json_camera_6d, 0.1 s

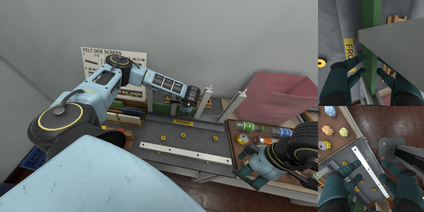R 286 206 376, 1 61 79, -65 61 -46, 42, tips 18 -29 131, 19 29 131, -19 29 131, -19 -29 131. L 151 17 684, 7 27 96, 16 -95 25, 27, tips 18 22 131, 19 -21 131, -19 -21 131, -19 21 131. Base. Head 41 52. Camera 662, 0 -61 -79
{"right": {"position": [0.286, 0.206, 0.376], "rotation": [0.763, 0.509, -0.398, -0.646, 0.606, -0.464], "gripper": 0.042, "thumb": [0.018, -0.029, 0.131], "index": [0.019, 0.029, 0.131], "middle": [-0.019, 0.029, 0.131], "ring": [-0.019, -0.029, 0.131]}, "left": {"position": [0.151, 0.017, 0.684], "rotation": [-0.985, -0.132, 0.113, 0.157, -0.955, 0.253], "gripper": 0.027, "thumb": [0.018, 0.022, 0.131], "index": [0.019, -0.021, 0.131], "middle": [-0.019, -0.021, 0.131], "ring": [-0.019, 0.021, 0.131]}, "base": [0.000, 0.000, 0.000], "head": [0.707, 0.913]}

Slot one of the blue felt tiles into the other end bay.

{"right": {"position": [0.286, 0.206, 0.376], "rotation": [0.763, 0.509, -0.399, -0.646, 0.606, -0.464], "gripper": 0.042, "thumb": [0.018, -0.029, 0.131], "index": [0.019, 0.029, 0.131], "middle": [-0.019, 0.029, 0.131], "ring": [-0.019, -0.030, 0.131]}, "left": {"position": [0.150, 0.013, 0.679], "rotation": [-0.985, -0.132, 0.113, 0.157, -0.955, 0.253], "gripper": 0.027, "thumb": [0.018, 0.022, 0.131], "index": [0.019, -0.022, 0.131], "middle": [-0.019, -0.022, 0.130], "ring": [-0.019, 0.022, 0.130]}, "base": [0.000, 0.000, 0.000], "head": [0.707, 0.913]}
